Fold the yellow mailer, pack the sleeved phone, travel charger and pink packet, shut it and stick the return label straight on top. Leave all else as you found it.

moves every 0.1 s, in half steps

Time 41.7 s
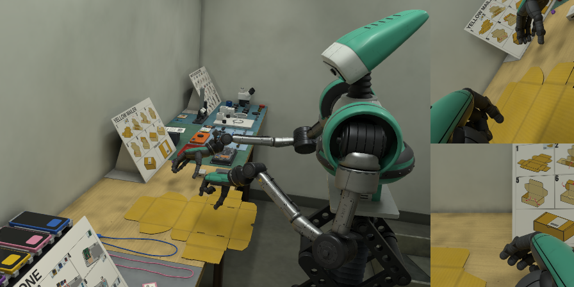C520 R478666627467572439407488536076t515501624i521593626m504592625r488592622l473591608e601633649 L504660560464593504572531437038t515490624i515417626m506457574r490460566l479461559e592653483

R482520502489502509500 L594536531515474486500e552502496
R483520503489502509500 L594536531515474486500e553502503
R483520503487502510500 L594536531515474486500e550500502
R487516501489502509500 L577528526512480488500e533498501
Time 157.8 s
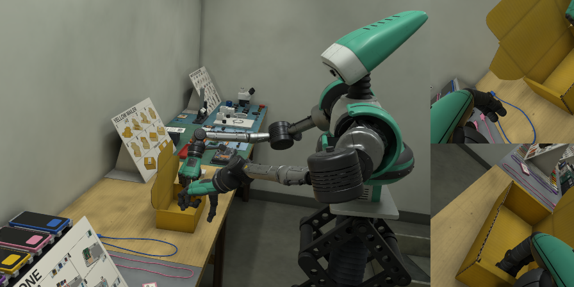C520 R489675598499600500478500403003t514535623i523552625m506554625r490543555l478542551e573625635 L496647516484598509588518456071t515496624i524410625m506410625r490460566l479461560e564577429

hold
L502498499
R500500500
Rt506533485i496483492m499484491
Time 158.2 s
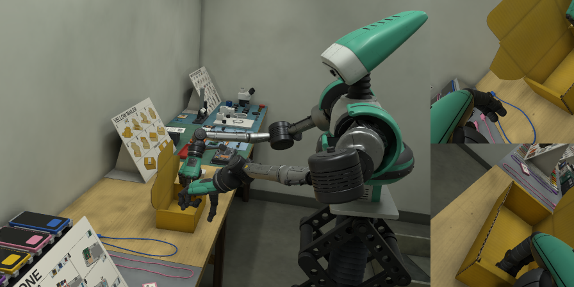C520 R489675598499600500477500403003t514535624i523552625m506554625r490543555l478542551e573625635 L496647515484598509588518456071t515496624i524410625m506410625r490460566l479461560e564577429

Rt503516495i499492497m499493497
Rt499500500i499500500m501500500
Rt499500500i498501500m501501500
Rt500499499i498502500m500502500
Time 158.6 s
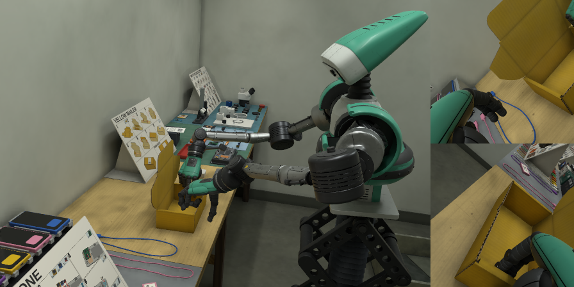C520 R489675598499600500477500403007t514532624i524554626m506555625r490543555l478542551e573625635 L497647515484598509588518456071t515496624i524410625m506410625r490460566l479461560e564577429

Rt500499499i500502499m500502499
R500500500499500498500t500497499i500504500m500504500
Rt501492500i500512500m500510500r500498504l501498503
Rt501488501i500517501m500515501r500499503l500499503
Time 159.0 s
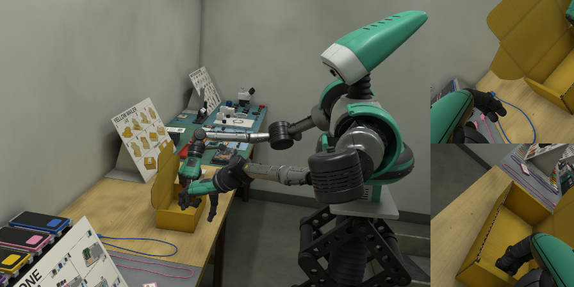C520 R489675598500600500477500403020t514527624i523562625m506562625r490542557l478541553e573625635 L496647515484598509588518456071t515496624i524410625m506410625r490460566l479461560e564577429

Rt501485501i500519500m500518501r500498507l500499504
Rt501483501i500518500m500519501r500499504
Rt500482500i500518500m500518500l501498504
Rt500482500i500518500m500518500r500500502
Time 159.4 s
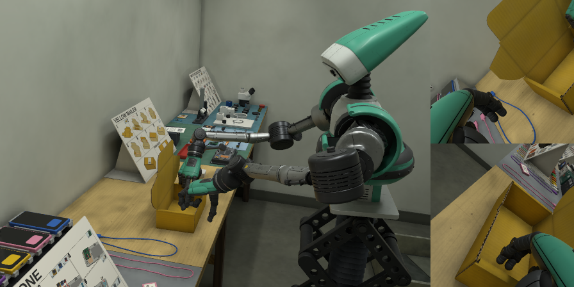C520 R489675598500600500477500403064t515507625i524585626m506585626r490540562l478539557e573625635 L496647515484598509588518456071t515496624i524410625m506410625r490460566l479461560e564577429

Rt500483500i500516500m500518500r500500503l501499503
Rt500487499m500514499r500500503
R500500500i500507499r500500504
Ri500505499r500500504
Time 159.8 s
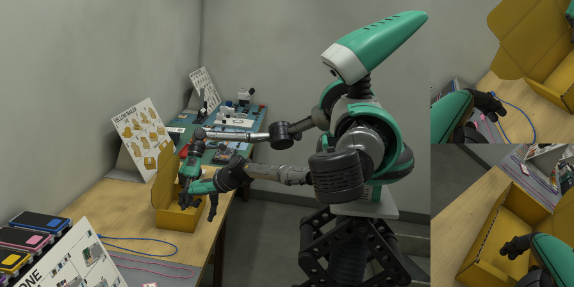C520 R489675598500600500477500403094t515492624i524600625m506602625r490540565l479539559e573625635 L497647515484598509588518456071t515496624i524410625m506410625r490460566l479461560e564577429

Rm500501500r500500505
Ri500502500
R500502500 L498500501
R500502500
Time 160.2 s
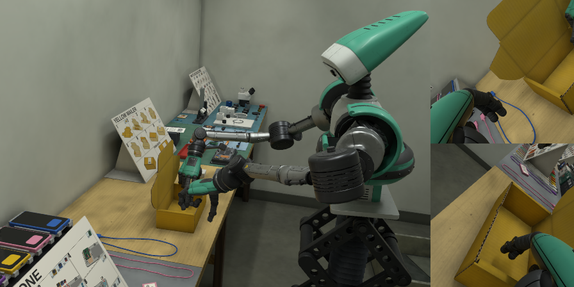C520 R489674598499600500477500403096t515491624i524603625m506602625r490540567l479539559e573625635 L496647516484598509588518456071t515496624i524410625m506410625r490460566l479461560e564577429

R500488500
R500466500r499501501
R500442500r500500499
R501428502r500500498
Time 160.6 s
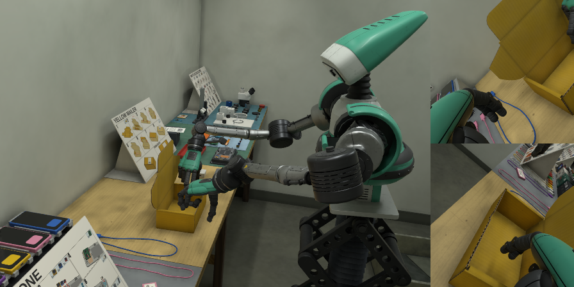C520 R489666598500600500477500403096t515491624i524603625m506602625r490540568l479539559e573624636 L496647516484598509588518456071t515496624i524410625m506410625r490460566l479461560e564577429

R508434505498510501500r500500498
R516446511497522502500
R528464518494532501500
R531474521492536502500
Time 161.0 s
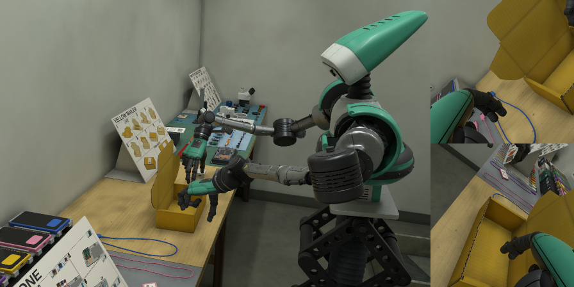C520 R491657600498600498465497406096t515491624i524603625m506602625r490540567l479539559e578624642 L496647515484598509588518456071t515496624i524410625m506410625r490460566l479461560e564577429

R529482520492540502500
R525486518492540502500e557508536
R519488516494540501500
R517490520498540501500
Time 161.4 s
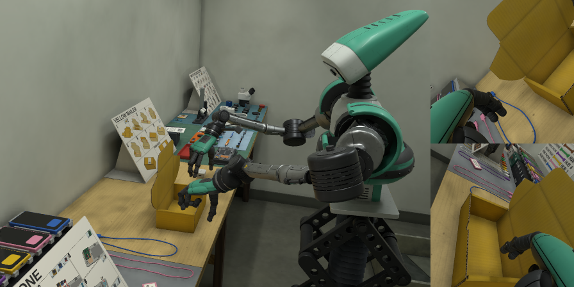C520 R497653604495600494438492422096t515491624i524603625m506602625r490540567l479539559e589626650 L496647516484598509588518456071t515496624i524410625m506410625r490460566l479461560e564576429

R514494522500542500500
R510494524499542498500
R507496524501540497500
R506500525501540497500
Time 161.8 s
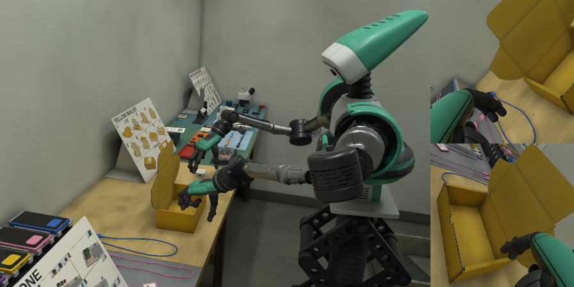C520 R499652609495600495418493443096t515491624i524603625m506602625r490540567l479539559e596626654 L496647516484598509588518456071t515496624i524410625m506410625r490460566l479461560e564576429

R504500526502540499500
R504500526501542497500
R502500522501542497500
R502500522501542497500
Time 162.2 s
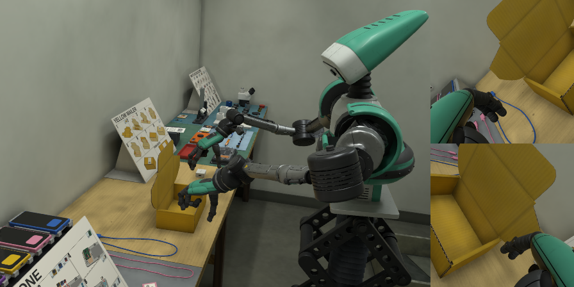C520 R499653614495600497406494466096t515491624i524603625m506602625r490540567l479539559e600627655 L496647516484598509588518456071t515496624i524410625m506410625r490460566l479461560e564576429

R502500527503540498500
R504500533503540498500
R506502536501540497500
R509502537501542497500
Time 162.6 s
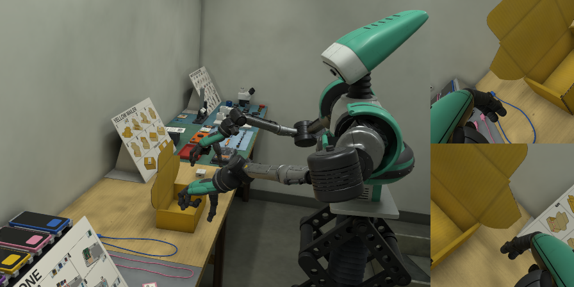C520 R500653621496600499400496498096t515491624i524603625m506602625r490540567l479539559e602628655 L496647516484598509588518456071t515496624i524410625m506410625r490460566l479461560e564576429

R510504536502538499500
R513504537502530499500
R523508554502518499500
R537514576501508497500
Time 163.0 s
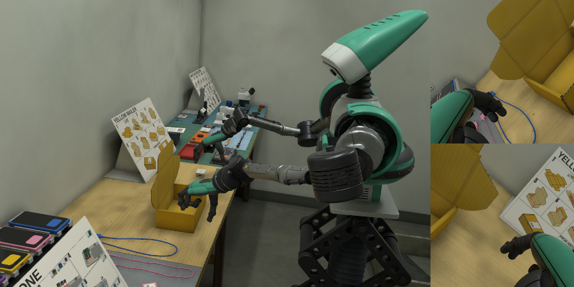C520 R504654631497600500401497517096t515491624i524603625m506602625r490540567l479539559e606628656 L496647515484598509588518456071t515496624i524410625m506410625r490460566l479461560e564576429

R547516596
R552518604
R551518607500500500500
R550518605500502500500
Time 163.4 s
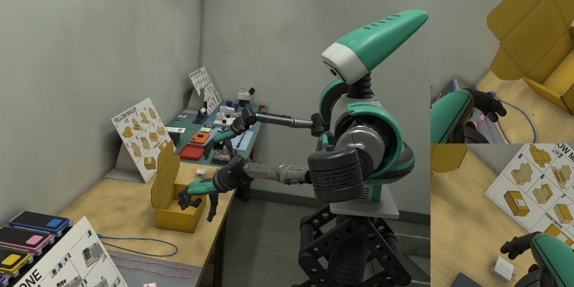C520 R514658652497600500401497517096t515491624i524603625m506602625r490540567l479539559e621620664 L496647516484598509588518456071t515496624i524410625m506410625r490460566l479461560e564576429

R537512576
R517506536
hold
hold
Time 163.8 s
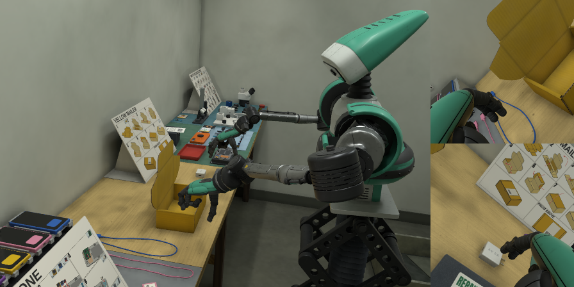C520 R518659659497600500402497518096t515491624i524603625m506602625r490540567l479539559e627614667 L496647516484598509588518456071t515496624i524410625m506410625r490460566l479461560e564576429

hold
R502526499
R503552498501500497500
R503568498
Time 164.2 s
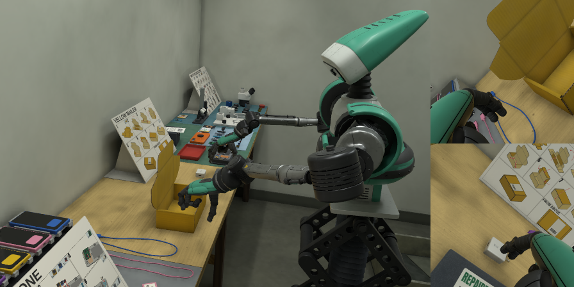C520 R518666659499600500402498518096t515491624i524603625m506602625r490540567l479539559e627616666 L496647516484598509588518456071t515496624i524410625m506410625r490460566l479461560e564576429

R502564499
R502558499
R502548499
R500536500
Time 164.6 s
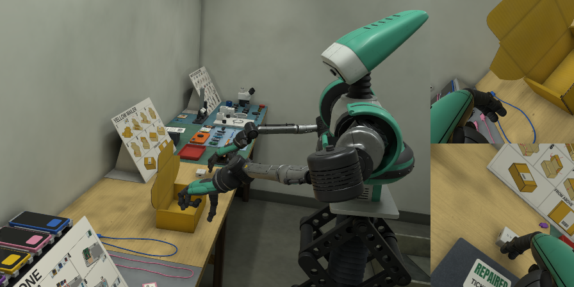C520 R518677659499600500402499518096t515491624i524603625m506602625r490540567l479539559e627621663 L496647516484598509588518456071t515496624i524410625m506410625r490460566l479461560e564576429

R500528500
R499524498
R502522499
R501514502
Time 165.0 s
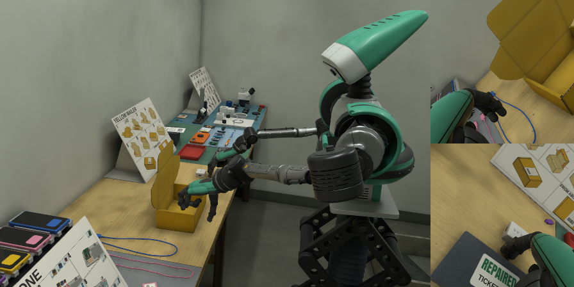C520 R518682659499600501402499518096t515491624i524603625m506602625r490540567l479539559e627623662 L496647516484598509588518456071t515496624i524410625m506410625r490460566l479461560e564576429

hold
hold
Rt500505501i500497500m500497500
Rt500507501i500494500m500495500
hold
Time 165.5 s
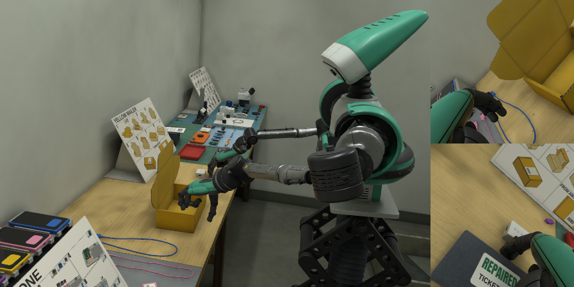C520 R518682659498600501402498518093t515493624i524600625m506601625r490540567l479539559e627623661 L496647516484598509588518456071t515496624i524410625m506410625r490460566l479461560e564576429

Rt500505500i500495500m500494500
Rt500504500i500495500m500494500
Rt500504500i500495500m500494500
Rt500505500i501500500m500494500
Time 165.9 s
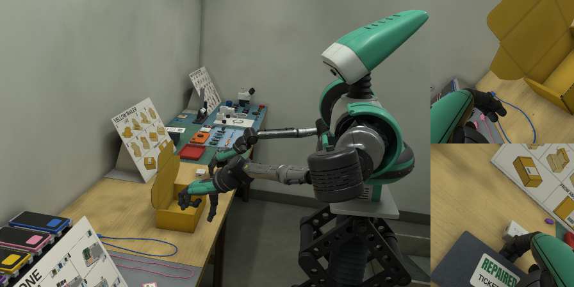C520 R518682659499600501402499518080t515499624i524593625m506594625r490540567l479539559e627623662 L496647516484598509588518456071t515496624i524410625m506410625r490460566l479461560e564576429

Rt500505500i500501500m500495500
Rt500505500m500499500
Rt500506500
hold
Rt500506500
Rt501515500i500492501m500492500r500500498l500500499
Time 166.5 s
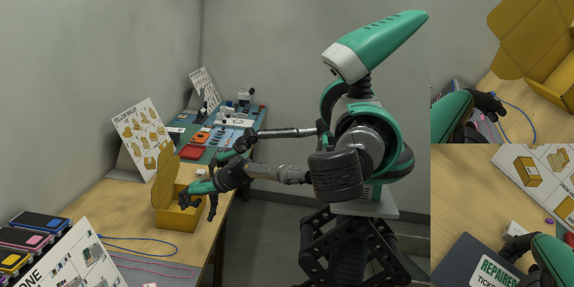C520 R518682659499600501402499518075t515503624i524594625m506592625r490540567l479539559e627623662 L496647516484598509588518456071t515496624i524410625m506410625r490460566l479461560e564576429

Rt502530498i499484501m500484499r500500497l500500498
Rt503542493i499479500m500478497l501500497
Rr500500497
Rt503542491i499481498m499479496r500500497l501501498
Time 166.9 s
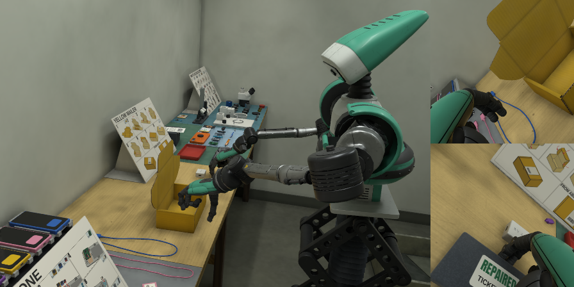C520 R518682659499600501402499518066t515507625i524589626m507589625r490540564l479539556e627623662 L496647515484598509588518456071t515496624i524410625m506410625r490460566l479461560e564576429

Rt503541491i499480498m499478496r500500497l501501498
Rr500500497l500500498
Rr500500497l500500498
hold
Rr500501497l500501498
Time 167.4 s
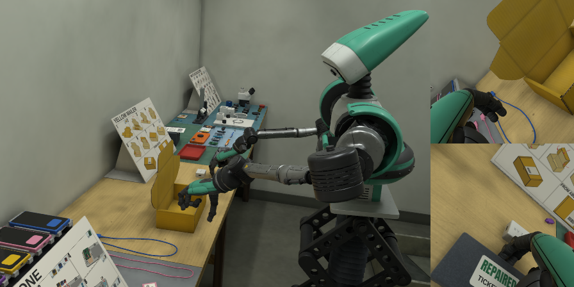C520 R518682659499600501402499518065t515508625i524588626m506588625r490540559l479540553e627623662 L496647515484598509588518456071t515496624i524410625m506410625r490460566l479461560e564576429

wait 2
Rr500501499l500501499
hold
R497500499
R497492499m500480496r499501499
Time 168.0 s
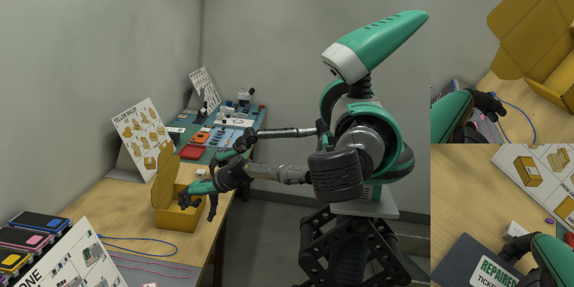C520 R518682659499600501402499518065t515508625i524588626m506588625r490542557l478541551e627623662 L496647516484598509588518456071t515496624i524410625m506410625r490460566l479461560e564576429

R498480501
R500456500
R500436500
R500422500
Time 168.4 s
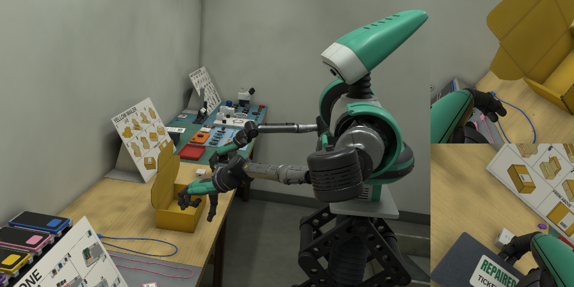C520 R518675659499600501402499518064t515508625i524588626m507588625r489542556l478542551e627621663 L496647516484598509588518456071t515496624i524410625m506410625r490460566l479461560e564576429

R500418500
R498420492499500498500
R490428480
R476448454
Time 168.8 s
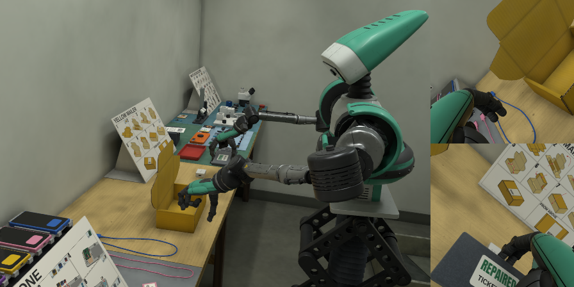C520 R517658656499600500402499518064t515508625i524588626m507588625r489542556l478542551e626615666 L496647516484598509588518456071t515496624i524410625m506410625r490460566l479461560e564576429

R465470423
R456484405
R453490400
R453492400501498502500
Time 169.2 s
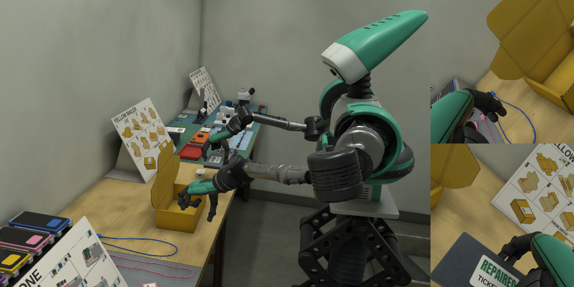C520 R508655637499600500402499518064t515508625i524588626m507588625r489542556l478542551e613624661 L496647516484598509588518456071t515496624i524410625m506410625r490460566l479461560e564576429

R455494399
R458496397
R463498394
R467500393
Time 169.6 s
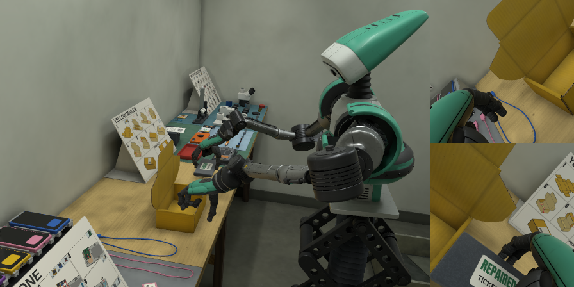C520 R500655616499600501401499517064t515508625i524588626m507588625r489542556l478542551e599631651 L496647516484598509588518456071t515496624i524410625m506410625r490460566l479461560e564576429

R469502392
R470504394
R470504394
R470504394e444504436
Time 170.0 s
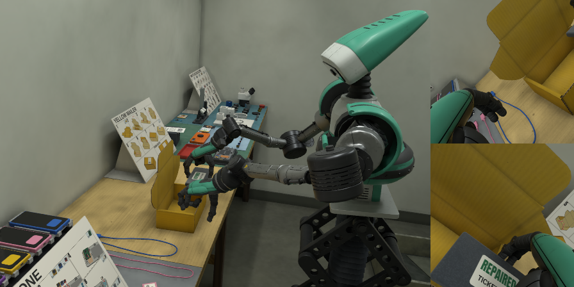C520 R493656595499600501401499517064t515508625i524588626m507588625r489542556l478542551e587635638 L496647516484598509588518456071t515496624i524410625m506410625r490460566l479461560e564576429

R471502391e446500435
R471502391
R473502399
R482500436
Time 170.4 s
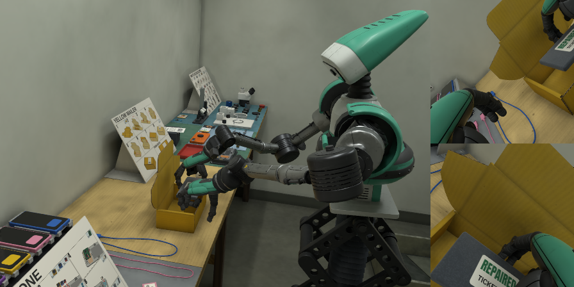C520 R488657574499600501401499517064t515508625i524588626m507588625r489542556l478542551e576634623 L496647515484598509588518456071t515496624i524410625m506410625r490460566l479461560e564576429

R494498475
hold
R502498503
hold
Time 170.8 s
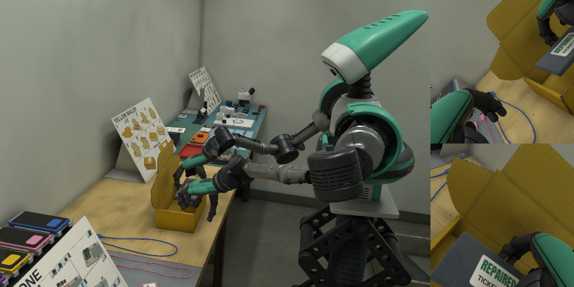C520 R487657573499600501401499517064t515508625i524588626m507588625r489542556l478542551e575634621 L496647516484598509588518456071t515496624i524410625m506410625r490460566l479461560e564576429

hold
R487514501
R474528504
R474540504
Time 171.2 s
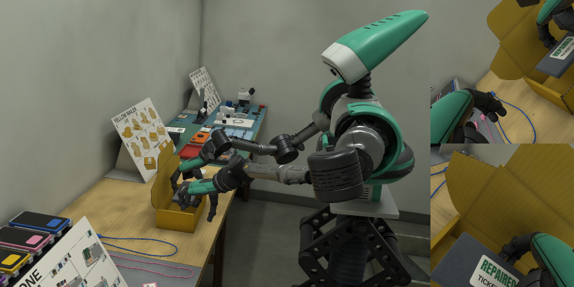C520 R484661573499600501401499517064t515508625i524588626m507588625r489542556l478542551e574634620 L496647515484598509588518456071t515496624i524410625m506410625r490460566l479461560e564576429

R483542503
R491548501
R496550500
R500550500
